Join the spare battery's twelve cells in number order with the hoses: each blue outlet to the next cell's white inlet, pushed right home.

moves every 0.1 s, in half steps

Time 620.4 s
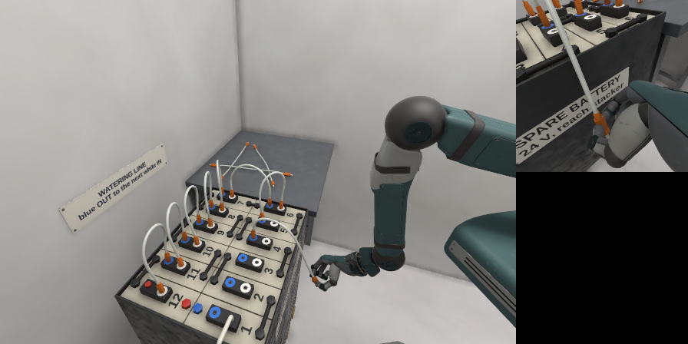C532 R542669361439569462475529592000t519535606i519557609m506544564e573539359

R496424507505502512500
R494406511505502516500
R488396518506504519500
R484398525506506519500
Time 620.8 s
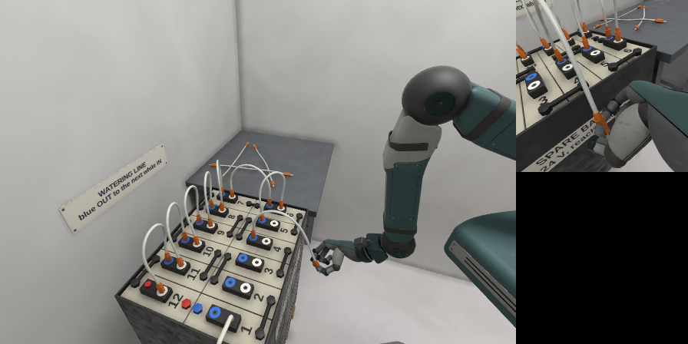C532 R541650364431564465474522594001t519535606i519557609m506545563e578525359

R476406535506508519500
R470412547506508519500
R460422560507510520500
R456436569507510520500
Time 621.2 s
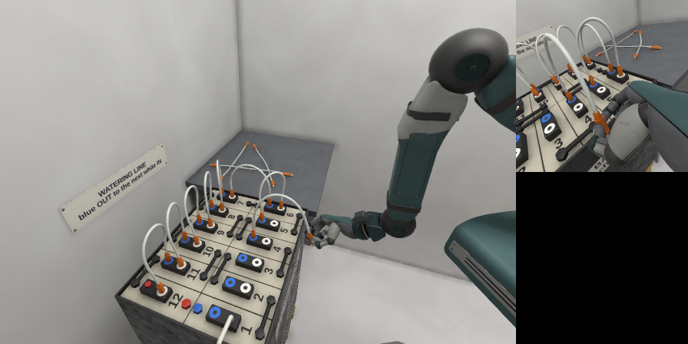C532 R534632374421555473477515596001t519535606i519557609m506545563e586513359

R450456580508512518500
R447474585508512518500
R445500589508512518500
R449522586508510518500
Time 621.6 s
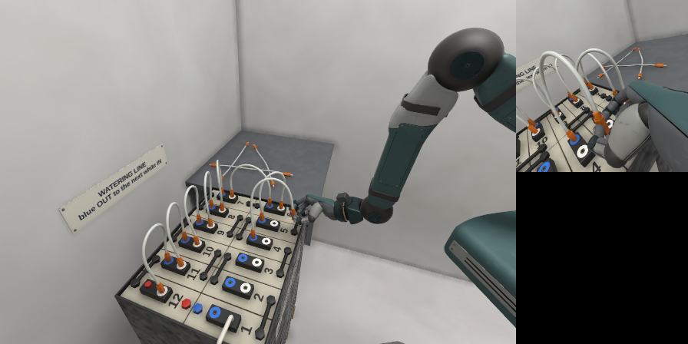C532 R523625391413546482483507598001t519535606i519557609m506545563e587515365

R461542568508508515500t501524484i506474478
R473550549507506513500
R487544527504504509500
R498532512503502506500
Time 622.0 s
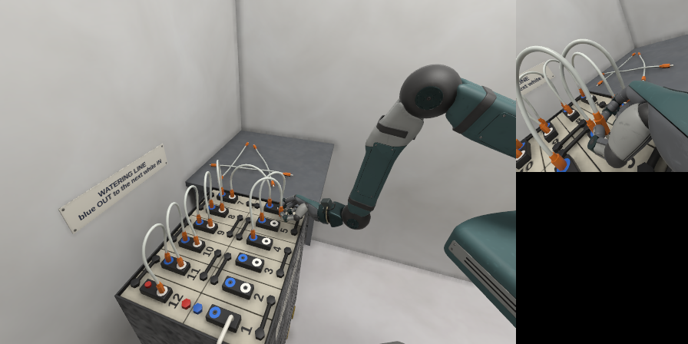C532 R516634401408538488487501599001t519535606i519557609m506545563e582530371

R503516504
hold
R501500503
hold
hold
